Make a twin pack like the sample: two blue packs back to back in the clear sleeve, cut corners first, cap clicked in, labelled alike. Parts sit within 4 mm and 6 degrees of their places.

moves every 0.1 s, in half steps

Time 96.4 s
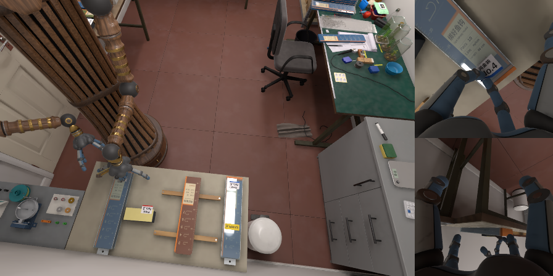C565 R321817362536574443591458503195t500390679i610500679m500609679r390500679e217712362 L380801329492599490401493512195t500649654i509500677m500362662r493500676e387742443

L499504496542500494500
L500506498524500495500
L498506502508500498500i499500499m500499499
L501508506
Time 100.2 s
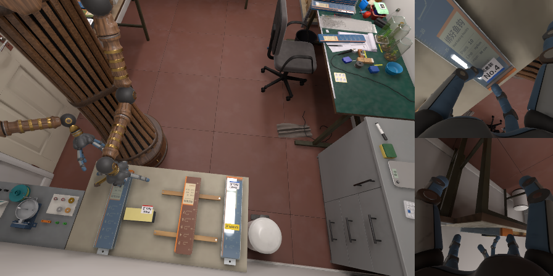C565 R321817362536574443591458503195t500390679i610500679m500609679r390500679e217712362 L380801326494600505401494511195t500647656i516501680m500360660r460500676e388735426

L501506506t500499500i493499498
L496490509i493498499
L465488509i495498499
L436496508t500501499i500499500r500500501
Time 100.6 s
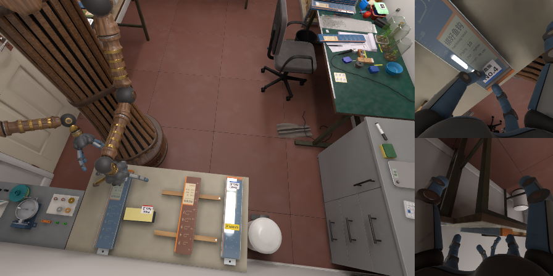C565 R321817363536574443591458503195t500390679i610500679m500609679r390500679e217712362 L378801326494600505401494511195t500646657i506499678m500360660r458500678e387735427

L453512507i504501501
L485520505
L498502502
L502486510i508502504
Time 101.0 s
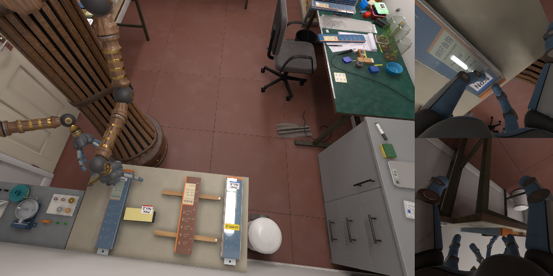C565 R321817363536574443591458503195t500390679i610500679m500609679r390500679e217712362 L370802327495600505401494511195t500647656i507499677m500360660r458500679e385735427

L504486532i510503505
L506494550i504501502
L504512540i498500500
L501522516i496499498
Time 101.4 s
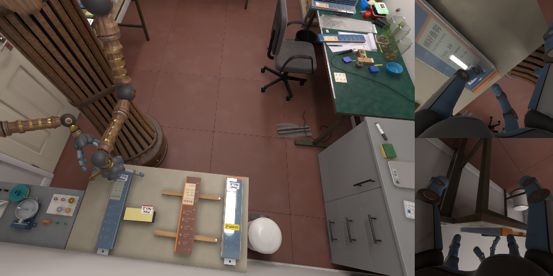C565 R321817363536574443591458503195t500390679i610500679m500609679r390500679e217712362 L371802334494600504401494511195t500647656i513501680m500360660r458500679e385739434

L501506504i496498498
L507492505i498497499
L538488499i500497501
L564494496i501500501
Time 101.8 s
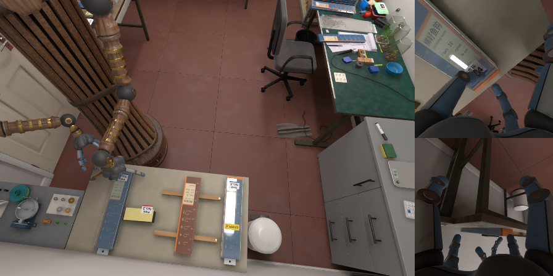C565 R321817362536574443591458502195t500390679i610500679m500609679r390500679e217712362 L374801333495600505401494511195t500647656i508499678m500360660r458500679e386739434

L547512499
L516520501
L500502502i502501501
L499484506i507499503
